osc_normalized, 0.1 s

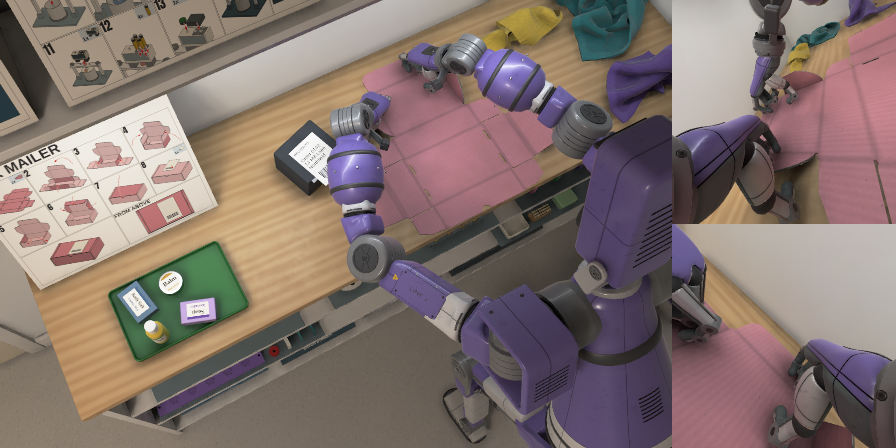R 751 -40 -1, -2 0 -100, 97 24 -2, 30, tips 16 16 107, 16 78 107, 6 44 74, -11 40 66. L 684 115 5, 5 -6 -100, -57 81 -8, 30, tips 16 -16 107, 16 -78 108, 6 -44 74, -10 -40 67. Base. Camera 42 575 1367, 32 -18 -93, -47 -89 1

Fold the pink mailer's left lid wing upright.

[0.000, 0.000, 0.000, 0.000, 0.000, 0.000, 0.38, 0.000, 0.000, 0.000, 0.000, 0.000, 0.000, 0.000, 0.000, 0.000, 0.000, 0.000, 0.000, 0.011, -0.015, -0.010, -0.010, 0.000, 0.000, 0.39, 0.000, 0.000, 0.000, 0.000, 0.000, 0.000, 0.000, 0.000, 0.000, 0.000, 0.000, 0.000, 0.000, 0.000, 0.000]
